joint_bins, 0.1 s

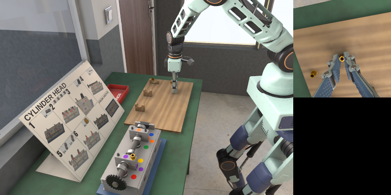R joints 1 45 -43 111 45 42 -58, 408 -261 36, 0 -1 -100, 21 98 -1, 12. Torso joints 396. Base. Camera 532 778 688, 2 -83 -56, -100 1 -6

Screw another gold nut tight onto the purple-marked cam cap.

125 124 125 128 124 131 131 0 128 128 128 128
